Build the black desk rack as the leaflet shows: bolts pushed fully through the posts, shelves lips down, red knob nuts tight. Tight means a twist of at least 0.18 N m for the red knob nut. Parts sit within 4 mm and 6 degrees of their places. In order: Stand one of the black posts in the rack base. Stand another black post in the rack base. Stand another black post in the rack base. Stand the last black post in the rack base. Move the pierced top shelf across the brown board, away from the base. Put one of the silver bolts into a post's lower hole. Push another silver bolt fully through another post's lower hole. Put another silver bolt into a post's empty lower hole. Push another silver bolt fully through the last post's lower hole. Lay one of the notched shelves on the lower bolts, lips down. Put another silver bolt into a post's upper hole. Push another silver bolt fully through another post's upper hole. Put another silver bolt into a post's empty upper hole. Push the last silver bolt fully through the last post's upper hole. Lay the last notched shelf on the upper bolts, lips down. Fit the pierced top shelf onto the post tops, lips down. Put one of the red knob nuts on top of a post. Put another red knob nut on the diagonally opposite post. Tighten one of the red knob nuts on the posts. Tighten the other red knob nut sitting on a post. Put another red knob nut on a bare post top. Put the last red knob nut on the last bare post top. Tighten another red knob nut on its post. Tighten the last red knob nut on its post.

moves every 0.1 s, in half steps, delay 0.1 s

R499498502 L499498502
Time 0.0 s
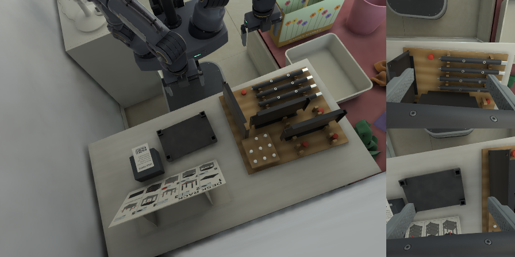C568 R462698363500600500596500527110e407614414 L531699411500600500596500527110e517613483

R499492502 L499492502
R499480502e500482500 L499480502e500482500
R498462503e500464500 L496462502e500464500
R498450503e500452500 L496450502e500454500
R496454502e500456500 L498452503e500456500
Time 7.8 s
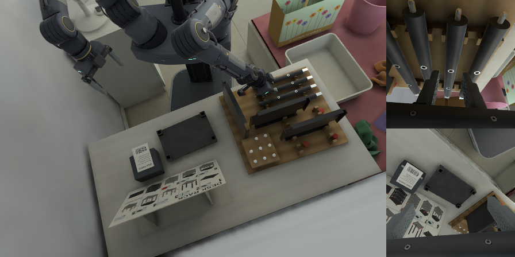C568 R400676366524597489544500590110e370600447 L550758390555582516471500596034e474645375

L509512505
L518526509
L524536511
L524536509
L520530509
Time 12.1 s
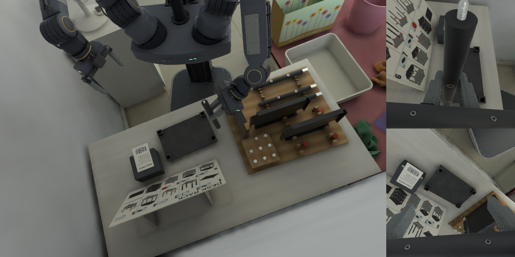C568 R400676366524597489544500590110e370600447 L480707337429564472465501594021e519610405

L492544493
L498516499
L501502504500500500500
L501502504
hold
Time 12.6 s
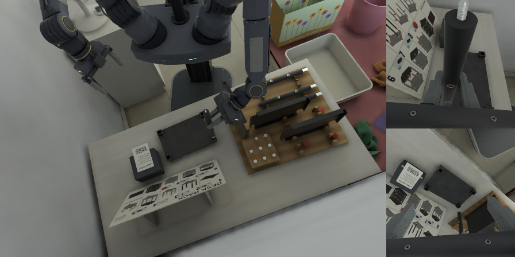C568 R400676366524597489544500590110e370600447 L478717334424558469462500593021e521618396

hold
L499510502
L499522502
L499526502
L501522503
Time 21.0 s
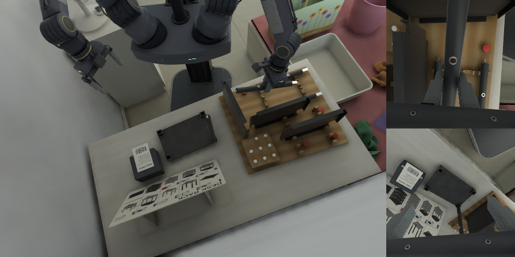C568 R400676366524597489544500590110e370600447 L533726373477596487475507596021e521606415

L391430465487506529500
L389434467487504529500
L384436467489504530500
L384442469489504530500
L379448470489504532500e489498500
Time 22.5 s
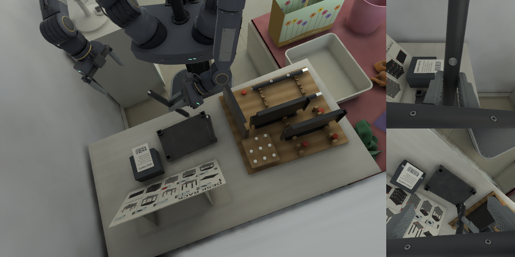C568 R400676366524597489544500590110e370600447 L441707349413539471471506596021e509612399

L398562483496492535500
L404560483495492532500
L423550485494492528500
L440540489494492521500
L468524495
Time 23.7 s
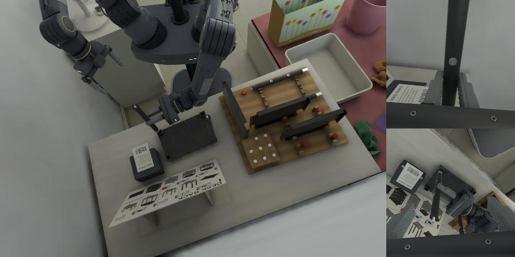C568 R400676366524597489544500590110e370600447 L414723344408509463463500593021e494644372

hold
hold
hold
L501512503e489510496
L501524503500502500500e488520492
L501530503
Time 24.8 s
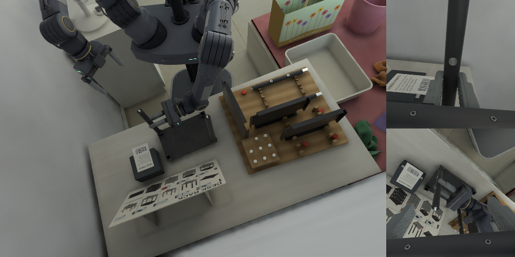C568 R400676366524597489544500590110e370600447 L414733344407509464464500593021e492652369

L502510501
L502506501501500498500
hold
hold
L502506501501500498513
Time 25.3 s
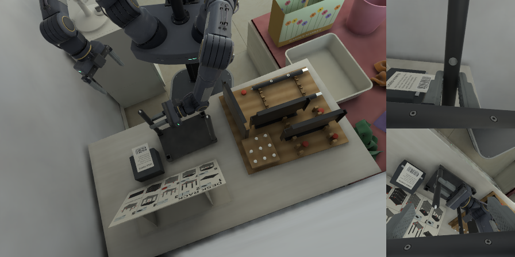C568 R400676366524597489544500590110e370600447 L414734344407508464464500593021e492654368

hold
hold
hold
L503498503
L517494511
L539492516501498498496
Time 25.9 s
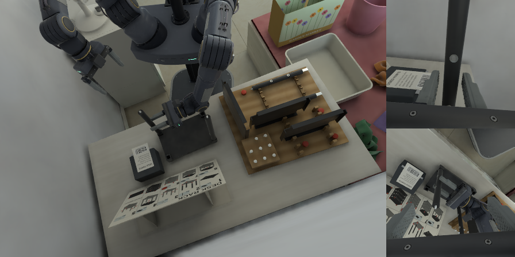C568 R400676366524597489544500590110e370600447 L414735344407509464464500593034e492655368

L565486521503498491500
L582480525506500483500
L595474525507500475500e537414539
L602470524508500471500
L609466522509500469500
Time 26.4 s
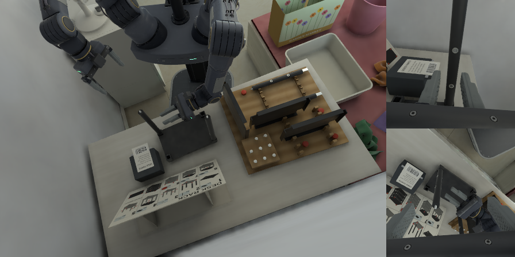C568 R400676366524597489543500590110e370600447 L431731349409521463463501593030e501642372

L618466521508500471500
L619470519505500474500
L619472517502500475500
L619478519502502475500e532446565
L619480519500502477500
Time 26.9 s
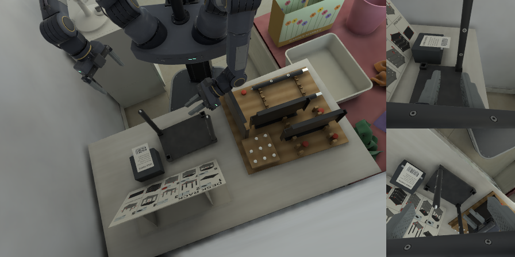C568 R400676366524597489543500590110e370600447 L461723354418544465463505593030e513621390

L620486520498500476500
L624492521499500474500
L625500524499500472500
L625508524497500471500
L623520525496500469500e517494519
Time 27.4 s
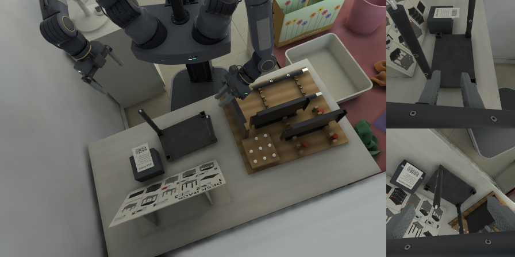C568 R400676366524597489544500590110e370600447 L492721359429561464465513593030e521612404

L620528526496498469500e515502505
L616538527496498469500
L613548530496496469500
L610558531497496467500
L606564530495494466500
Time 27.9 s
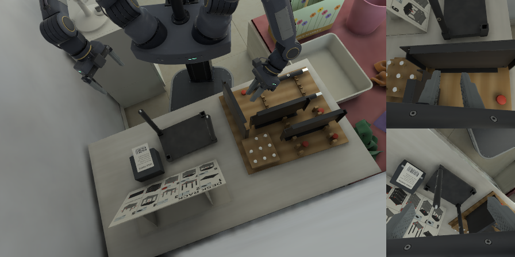C568 R400676366524597489544500590110e370600447 L523729365448576461469526591030e526613406

L601568528494494468500
L601572528494494468500e543550469
L598570524494492470500e545554469
L590566522493490472500e547554476
L578556519494492475500e541550485
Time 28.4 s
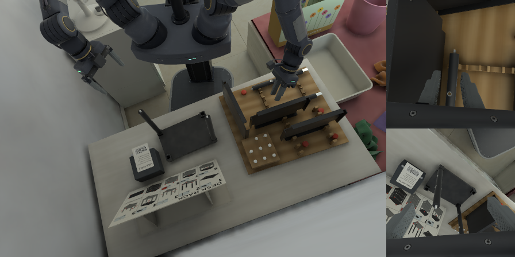C568 R400676366524597489544500590110e370600447 L550747372473585455473538588030e537624399

L561544513495494479500e534542489
L533522508496496488500e517524493
L511506504
hold
hold
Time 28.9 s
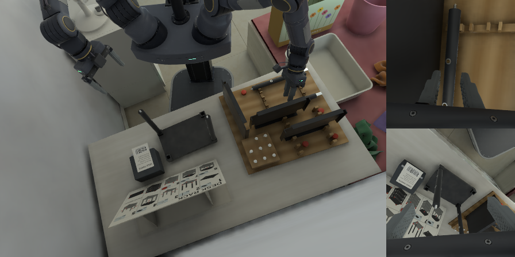C568 R400676366524597489544500590110e370600447 L563757375488586451474545585030e544632396

hold
hold
hold
L496498501
hold
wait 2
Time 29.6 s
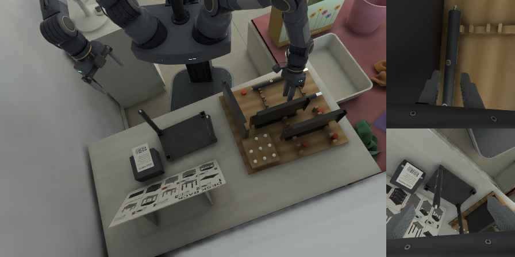C568 R400676366524597489544500590110e370600447 L562756375488586451474545585030e544632396

L498510493
L495524485
L493538478
L495538479
L495530483
L495520490
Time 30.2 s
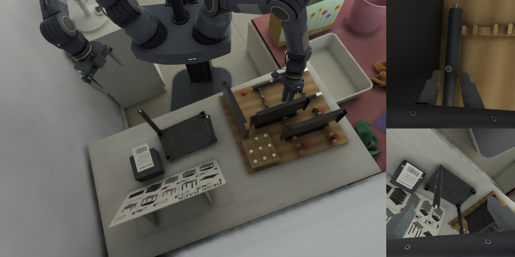C568 R400676366524597489544500590110e370600447 L561763371488586451474545585030e545638392

hold
L498502499
hold
L499498502500500500470
L499498502
hold
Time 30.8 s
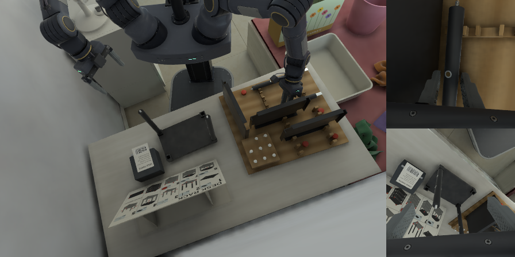C568 R400676366524597489544500590110e370600447 L561766369488586451474545585030e545641391

hold
hold
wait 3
L499488502
L501474504
L499456510
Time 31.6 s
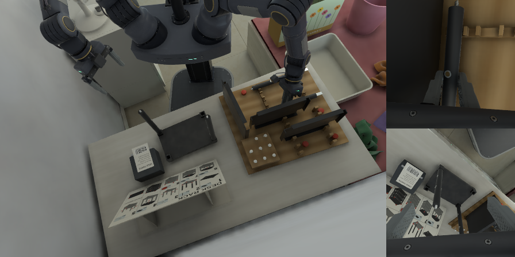C568 R400676366524597489544500590110e370600447 L561765369488586451474545585021e545640391

L493442514499500502500
L482424515497500508500
L466412513493500514500
L442408503491500520500
L425406490491502524500
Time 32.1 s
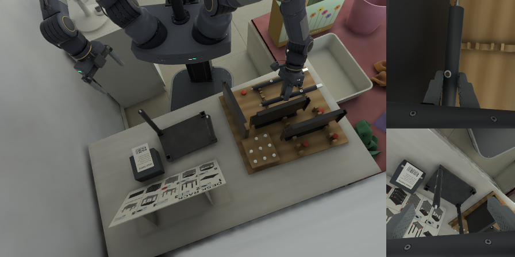C568 R400676366524597489544500590110e370600447 L556747372482583448471546584021e541626400

L410408478491502526500
L406414473491502526500e458446551
L401418469489502524500e461452550
L400424466490504522500
L393426466492504523500
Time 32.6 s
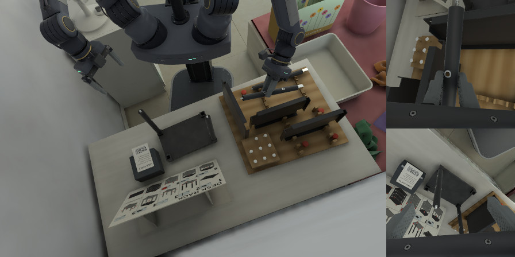C568 R400676366524597489544500590110e370600447 L532725365464573442462545581021e531610414

L393430466494504523500
L391432467492502523500
L388436468493502521500
L389440473494502521500
L389444473496502524500
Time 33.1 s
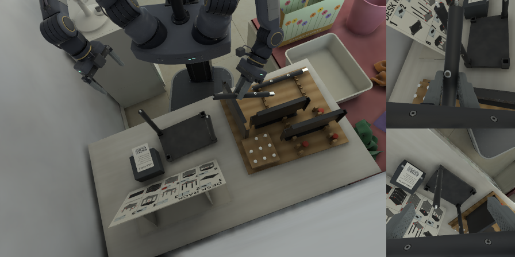C568 R400676366524597489544500590110e370600447 L504708356449561439455542579021e525603426

L383450471495502526500
L381458470494502528500
L380468468494500530500
L382478466493498531500
L381492459491496537500e448528401
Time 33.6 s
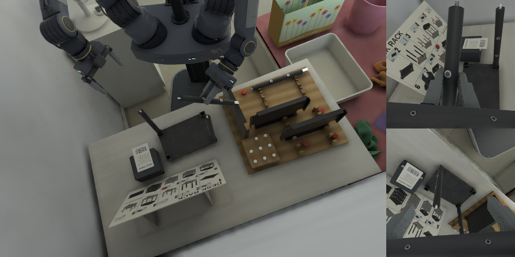C568 R400676366524597489544500590110e370600447 L473697348436544437447533578021e521602423

L386504455490496539500e434544381
L391520448487494542500e429566366
L399530445486492544500e430590362
L410542438486492546500
L419546431484492545500
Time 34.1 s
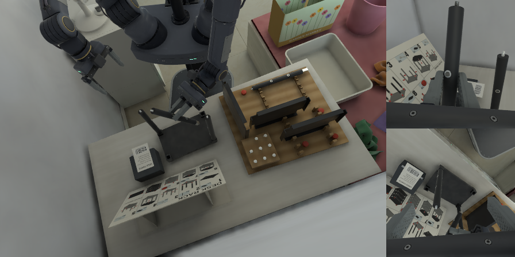C568 R400676366524597489544500590110e370600447 L445701335428513432434517573021e506616394

L431552424482490545500
L442552424483490543500
L460544435485492535500
L474534448486494527500
L489518471491496514500
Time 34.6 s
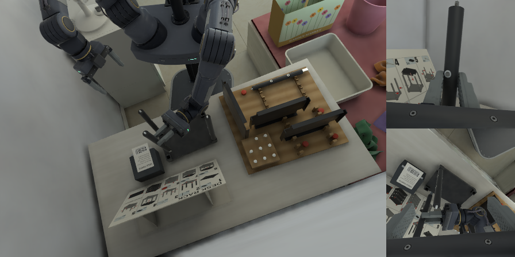C568 R400676366524597489544500590110e370600447 L428713316434478428426501567021e493650369

L500506489496498505500
hold
hold
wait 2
L503500503
hold
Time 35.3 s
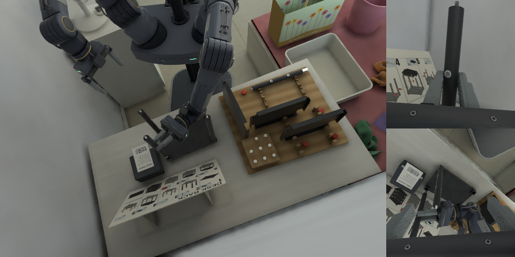C568 R400676366524597489544500590110e370600447 L428715314436474427425500566021e492658367

hold
L502498501
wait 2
L501508503500498500500
L501520503
L502526501500498500500e491522495
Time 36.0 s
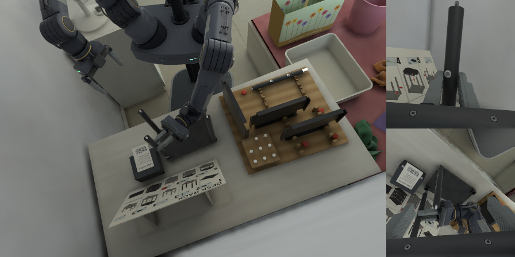C568 R400676366524597489544500590110e370600447 L428716314437474427425500566021e492658367

L502522501e489522496
L501520503
L501522503
L502524501
L502526501
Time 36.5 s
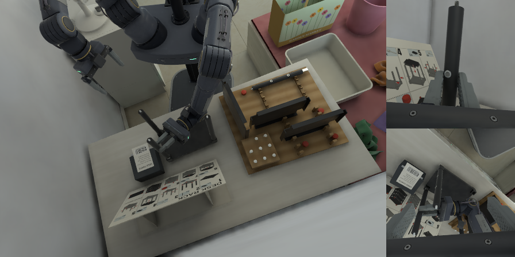C568 R400676366524597489544500590110e370600447 L428723314437474427424500565021e490664366

L502522501
L501516503
hold
hold
L502504501
hold
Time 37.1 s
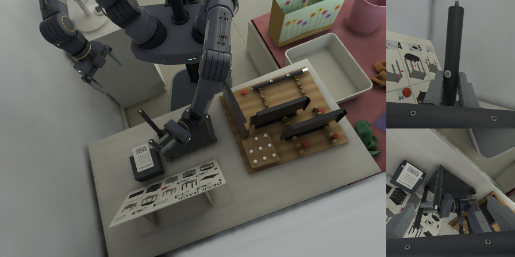C568 R400676366524597489544500590110e370600447 L428727314437474427424500565021e490669365

L502504501501500498513
hold
hold
hold
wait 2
L502498507
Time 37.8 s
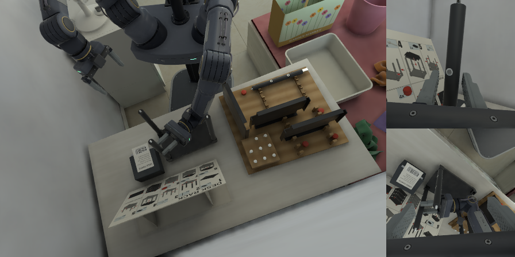C568 R400676366524597489544500590110e370600447 L428728313437474427424500565034e490669365

L511500517
L523504531499500497500
L532500548496502488500e508476503
R507500505498500499460 L532490558494504476500e502454507
R528504510499496497460 L528474563489506460500e496426516
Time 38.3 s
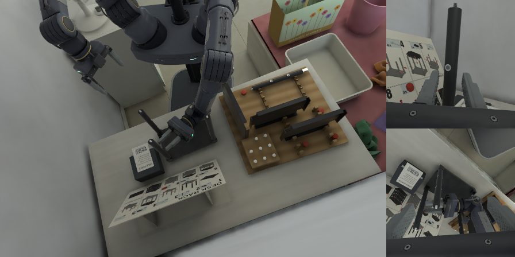C568 R400676366524597489544500590110e370600447 L432728319436476427424503565034e491667365

R554512515501492498460 L523464566484508450500e489404526
R584520521503488499500 L523454561478512443500
R604522524501486496460 L525452556474518442500
R613524528502484494460 L532450548472520443500
R615526528502484494462 L535452544470522447500
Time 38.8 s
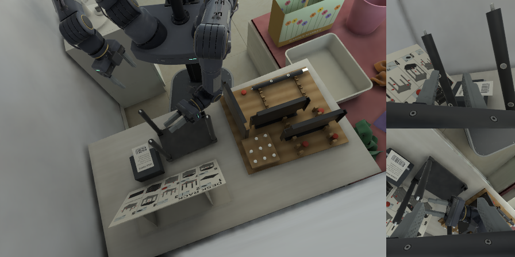C568 R416680370526596491536498593072e372599444 L439719335423496436441544568034e489643372

R616528531501482496500 L541452540467526450500
R616528531499484496500 L547454534464528451500e504424559
R616530531500484494500 L555456530464530453500e509432558
R616532531502484494500 L562460529463532455500e517440555
R614532530502484494500 L570464525462532457500e524450551
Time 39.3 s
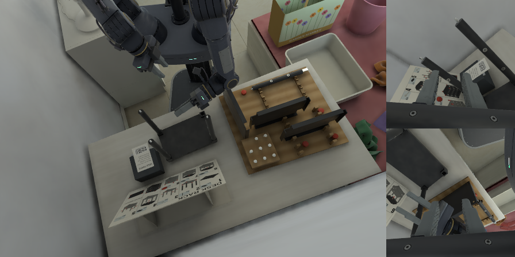C568 R446687377531595497522496597034e381599433 L450708344414517452485581557034e490621387

R614534530500484494500 L577466521462534457500e525456549
R610536531500484494500 L580470520462534457500e524462547
R610538531500484494500e581516459 L585472518462534457500e525468543
R610540531498486495500e584520462 L588474515464534459500e524474540
R610544531498486495500e587526463 L595472515462536457500e523476538
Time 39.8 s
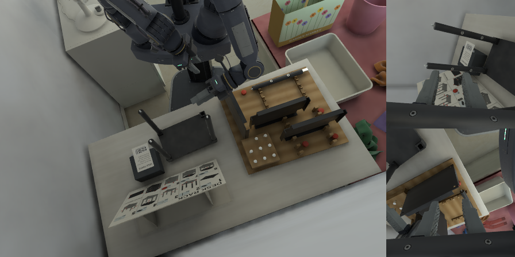C568 R475697385535594503507494600034e399602420 L471699350413538469532592524034e497610400

R606548531498486495500 L595474515462536457500e521478537
R602550530498486495500 L593474514464534457500e521480537
R604556531497488497500 L595474515464536457500e521482537
R600558529497488497500 L593472514464536457500e520482539
R598564529497488497500 L595470515465536456500e519484541
